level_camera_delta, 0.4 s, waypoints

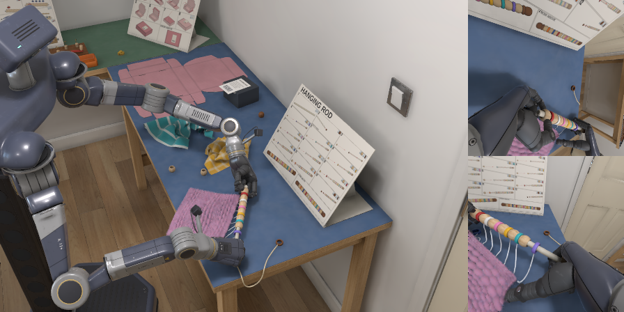R -28 1171 978, 7 89 45, 100 -7 -1, 36, tips 60 -13 115, 21 42 62, 5 33 87, -10 37 59, -15 24 69. L 7 1105 1164, -17 14 -98, -55 -84 -3, 9, tips 17 -29 106, 18 -63 108, 6 -44 64, -10 -43 57, -22 -41 52. Base. Camera 1953, -1 63 78, 100 2 0

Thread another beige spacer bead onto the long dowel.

R500500501500500500499t500500501i500500500m500500501r499503498l502500499 L500500499500500500496t500498499i500505498m500500501r500500500l500500500 B500500500
